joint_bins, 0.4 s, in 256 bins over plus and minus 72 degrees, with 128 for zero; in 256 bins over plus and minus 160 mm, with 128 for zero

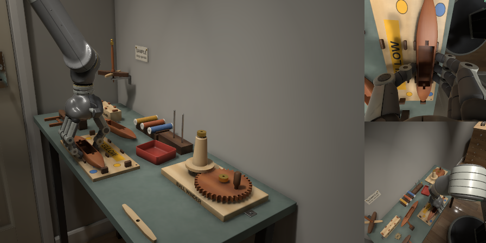R joints -25 51 -40 124 56 39 131, 468 -74 39, -3 1 -100, -89 45 4, 39, tips 0 -33 175, 30 30 178, 0 30 178, -30 30 178. Torso joints 835. Camera -192 -753 454, 84 43 -34, 46 -89 3

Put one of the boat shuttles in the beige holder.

128 128 128 128 128 128 128 64 128 119 130 128 134 129 128 133 129 128 133 129 128
